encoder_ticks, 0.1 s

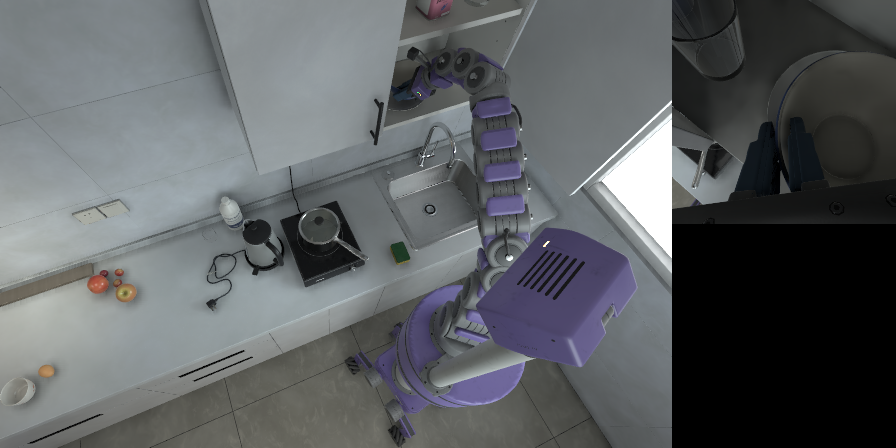R joints 51 13 -11 8 -131 -26 -69, 691 -227 1522, 59 24 -77, 56 -81 18, 14. Torso joints 337. Base. Camera 49 444 2343, 39 -27 -88, -55 -84 1
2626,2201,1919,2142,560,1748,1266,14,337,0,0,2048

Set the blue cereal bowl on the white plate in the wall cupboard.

2626,2222,1912,2115,537,1746,1317,0,337,0,0,2048
